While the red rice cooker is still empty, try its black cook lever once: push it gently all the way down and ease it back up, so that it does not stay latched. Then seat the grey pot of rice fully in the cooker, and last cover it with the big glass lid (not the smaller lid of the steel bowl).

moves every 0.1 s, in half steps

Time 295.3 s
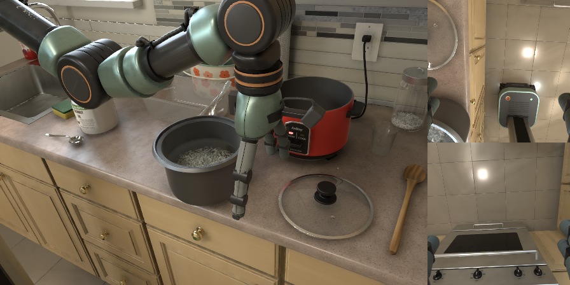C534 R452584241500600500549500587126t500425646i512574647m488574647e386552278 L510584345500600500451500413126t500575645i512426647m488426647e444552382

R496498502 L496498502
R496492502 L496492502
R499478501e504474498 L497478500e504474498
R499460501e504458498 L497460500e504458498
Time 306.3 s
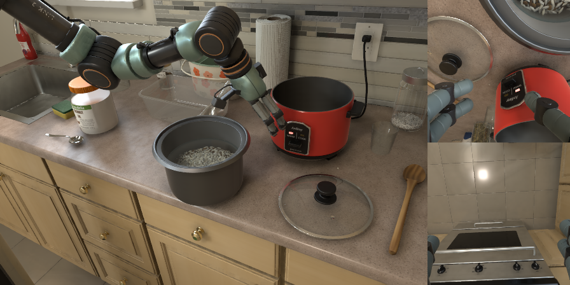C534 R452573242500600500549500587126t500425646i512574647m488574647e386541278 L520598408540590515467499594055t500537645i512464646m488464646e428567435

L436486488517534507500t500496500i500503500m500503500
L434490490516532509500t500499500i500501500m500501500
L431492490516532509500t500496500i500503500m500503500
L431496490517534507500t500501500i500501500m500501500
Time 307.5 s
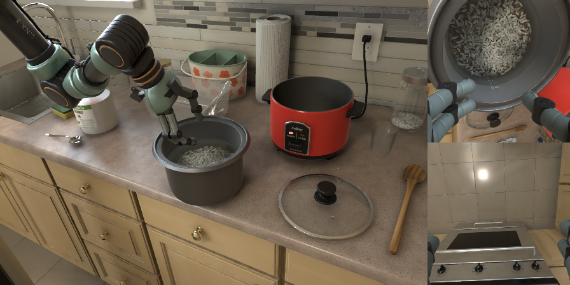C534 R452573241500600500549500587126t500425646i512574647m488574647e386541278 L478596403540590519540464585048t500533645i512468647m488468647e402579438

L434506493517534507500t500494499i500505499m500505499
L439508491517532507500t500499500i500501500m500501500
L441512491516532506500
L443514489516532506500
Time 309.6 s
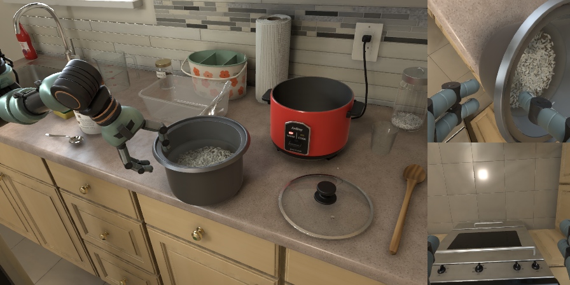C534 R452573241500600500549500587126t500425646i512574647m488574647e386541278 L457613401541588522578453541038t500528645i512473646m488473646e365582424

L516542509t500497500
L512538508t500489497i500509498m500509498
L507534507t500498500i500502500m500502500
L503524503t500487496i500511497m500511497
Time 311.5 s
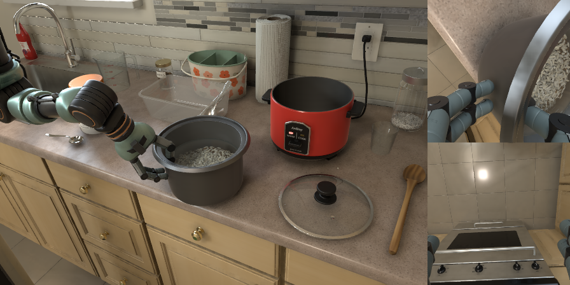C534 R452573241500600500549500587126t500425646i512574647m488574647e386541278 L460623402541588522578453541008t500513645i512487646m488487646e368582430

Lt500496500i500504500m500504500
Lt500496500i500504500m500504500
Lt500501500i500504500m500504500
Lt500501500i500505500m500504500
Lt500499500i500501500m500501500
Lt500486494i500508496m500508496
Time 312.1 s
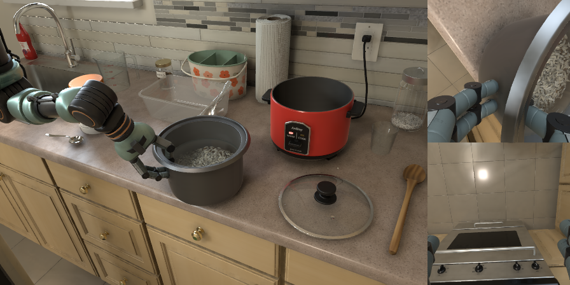C534 R452573241500600500549500587126t500425646i512574647m488574647e386541278 L460623402541588522578453541003t500512646i512492647m488492647e368582430

Lt500474486i500517491m500517491
Lt500467478i500524486m500524486
Lt500469479m500523487
Li500525486
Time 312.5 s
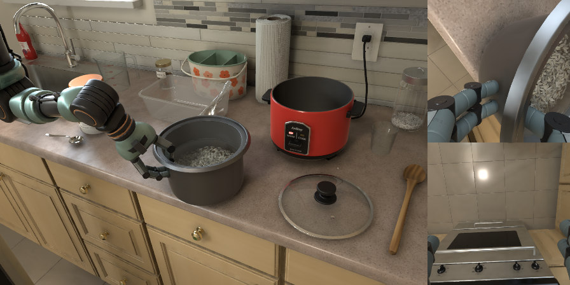C534 R452573242500600500549500587126t500425646i512574647m488574647e386541278 L460623402540589521579454541000t500509645i512492646m488493646e368582430

L497496500501500496500
L496496499504500493500
L496494499506500487500
L496492499510500482500
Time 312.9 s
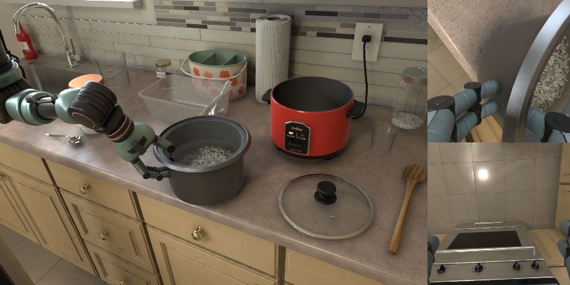C534 R452573242500600500549500587126t500425646i512574647m488574647e386541278 L460623403544587523577451541000t500509645i512492646m488493646e367582429

L497488500511500478500
L497486500514502475500
L500482500514502472500
L501476499514500472500
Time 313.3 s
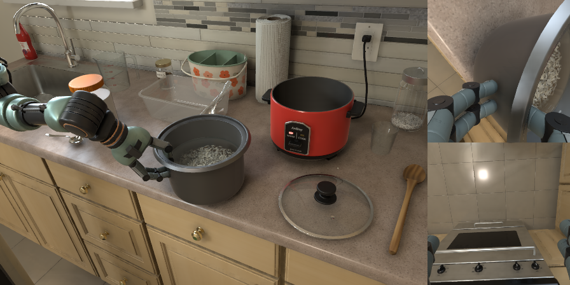C534 R452573242500600500549500587126t500425646i512574647m488574647e386541278 L460623403552581527572442538002t500510645i512490646m488491646e360581424

L504466498513502474500
L507454498
L507446498510502480500m500528485
L507442498507502480500
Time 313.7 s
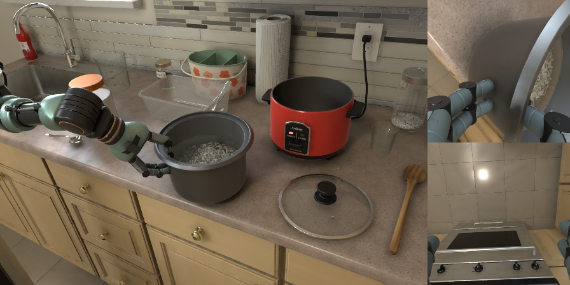C534 R453573242500600500549500587126t500425646i512574647m488574647e386541278 L462617402555578528570438535004t500508645i512487647m488487647e358581420

L500438497
L497448497507502483500
L499462499
L500478500
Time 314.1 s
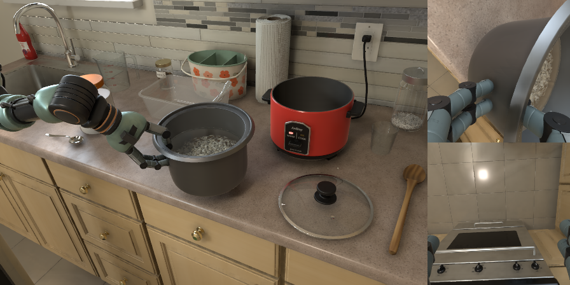C534 R453573242500600500549500587126t500425646i512574647m488574647e386541278 L462612401556578528571438533005t500508645i512486648m488486647e358581418

hold
hold
hold
L499476501505500483500
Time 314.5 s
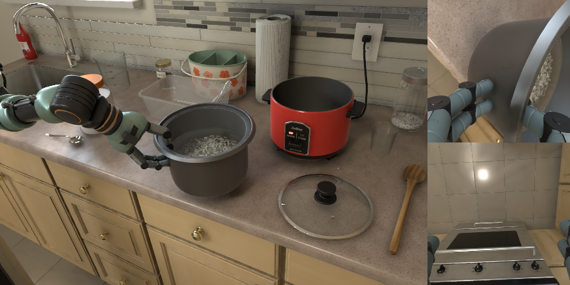C534 R453573242500600500549500587126t500425646i512574647m488574647e386541278 L462612401556578528571438534005t500508645i512486648m488486647e358581418

L503468503503502484500
L511456502502506486500
L520448502502508486500
L528436501502510486500
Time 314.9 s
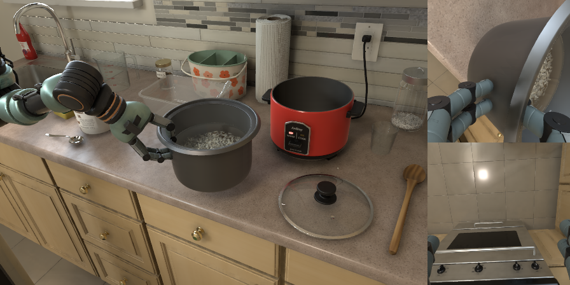C534 R453573242500600500549500587126t500425646i512574647m488574647e386542278 L466606402555580523573440532005t500508645i512486648m488486647e364582423

L535426499502514486500
L540420498502516486500
L544416496502516486500
L549416496502516486500
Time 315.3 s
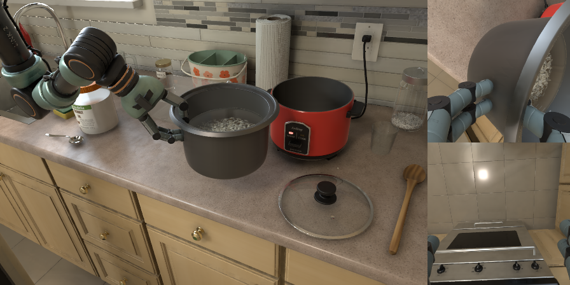C534 R453573242500600500549500587126t500425646i512574647m488574647e386542278 L475593401555582516578442525005t500508645i512486648m488486647e383583434

L554418497502514483500
L554424500503512481500
L555426504502512483500
L559430512502510483500
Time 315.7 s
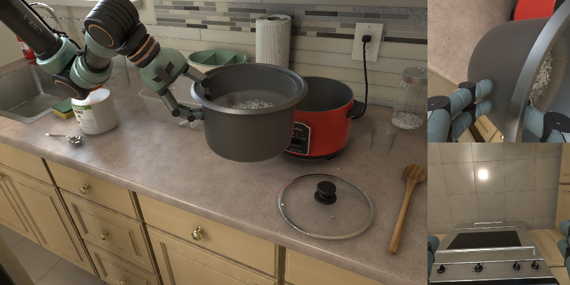C534 R453573242500600500549500587126t500425646i512574647m488574647e386542278 L488581401556582510580443518005t500508645i512486648m488486647e405576443

L561436519
L558446528503504481500
L557452535
L558456543
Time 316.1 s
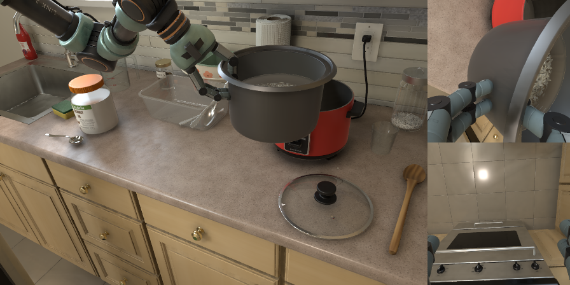C534 R453573242500600500549500587126t500425646i512574647m488574647e386542278 L503575407557582509580442516005t500508645i512486648m488486647e420564454

L554462548
L551470554502498483500
L547476558502496483500
L545480561505494483500
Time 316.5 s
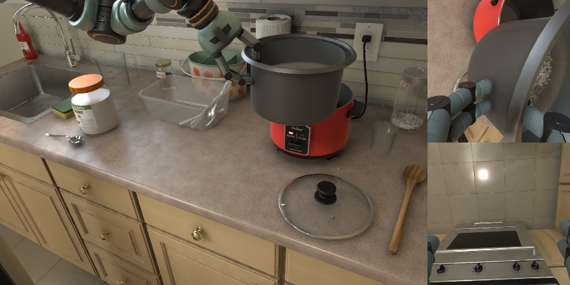C534 R453573242500600500549500587126t500425646i512574647m488574647e386542278 L515573419556582510580443518005t500508645i512486648m488486647e426551465

L541482563505494483500
L538484560503494481500
L533484559503494481500
L529484558505494483500
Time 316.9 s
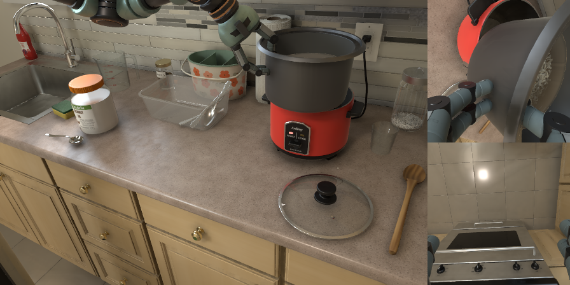C534 R453573242500600500549500587126t500425646i512574647m488574647e386542278 L525574432556582512579443521005t500508645i512486648m488486647e427542471

L527486554505494483500
L520486544505494483500
L513484533
L506482521505498483500
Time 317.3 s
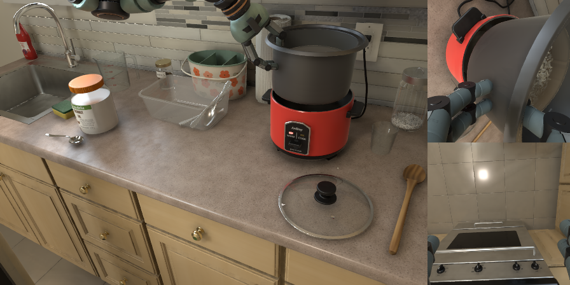C534 R453573242500600500549500587126t500425646i512574647m488574647e386542278 L530576442556582514579443523005t500508645i512486648m488486647e428539473

L501480511
hold
hold
L493478496506498478500
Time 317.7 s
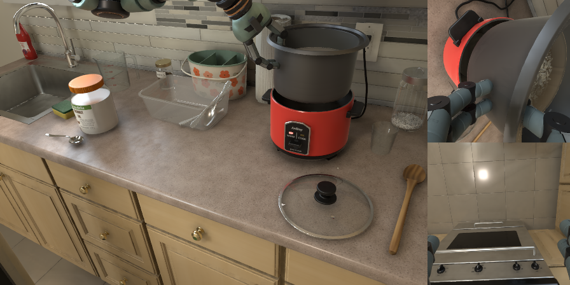C534 R453573242500600500549500587126t500425646i512574647m488574647e386542278 L531576443556582514578442524005t500508645i512486648m488486647e428538473

L493478496507498474500
L493478499507500474500
hold
L491478498506500481500
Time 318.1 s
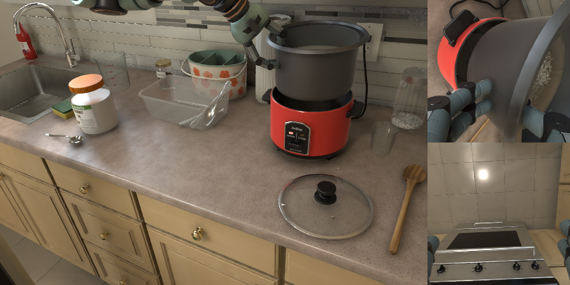C534 R453573242500600500549500587126t500425646i512574647m488574647e386542278 L531576443560579515575438523005t500508645i512486648m488486647e427537475

hold
L493478496506500481500
hold
L493478496506498481500
